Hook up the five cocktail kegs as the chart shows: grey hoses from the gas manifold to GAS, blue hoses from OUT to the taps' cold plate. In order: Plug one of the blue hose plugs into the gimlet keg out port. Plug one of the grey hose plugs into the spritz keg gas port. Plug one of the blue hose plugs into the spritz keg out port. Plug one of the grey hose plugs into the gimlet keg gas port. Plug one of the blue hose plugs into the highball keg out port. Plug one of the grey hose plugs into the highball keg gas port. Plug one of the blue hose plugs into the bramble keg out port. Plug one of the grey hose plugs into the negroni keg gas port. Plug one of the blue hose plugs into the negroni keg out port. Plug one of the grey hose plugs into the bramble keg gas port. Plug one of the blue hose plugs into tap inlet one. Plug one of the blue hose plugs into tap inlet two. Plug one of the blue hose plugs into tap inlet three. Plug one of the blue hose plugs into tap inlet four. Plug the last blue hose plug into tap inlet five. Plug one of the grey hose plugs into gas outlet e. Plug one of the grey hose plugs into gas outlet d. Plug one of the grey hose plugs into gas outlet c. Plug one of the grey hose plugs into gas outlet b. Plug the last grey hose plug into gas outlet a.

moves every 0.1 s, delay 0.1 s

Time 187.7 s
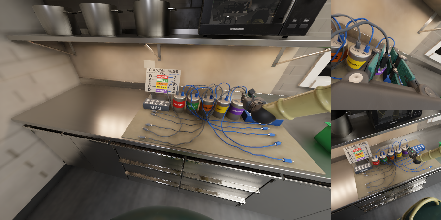C537 R625585402528513595595485474018e643494272

R513513542512494508500e532549522
R515516538509495506500e523543522
R514516531505497503500
R512515525503498502500
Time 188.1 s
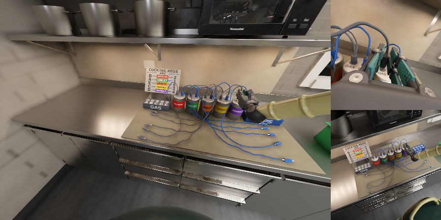C537 R630591419521501598598499479018e652511282

R508513518
R505510512
R502506506
hold
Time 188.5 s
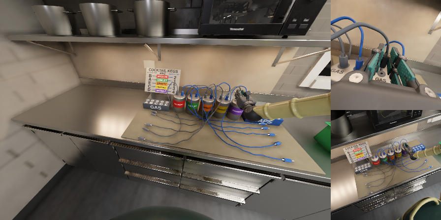C537 R633596426520499598598501480018e654516286

hold
hold
hold
hold
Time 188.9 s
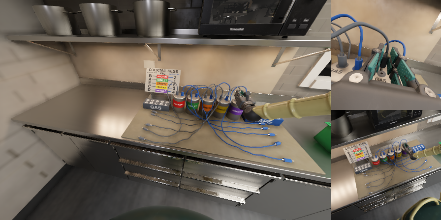C537 R633596427520500598598500480018e654516286

hold
hold
hold
R502501500
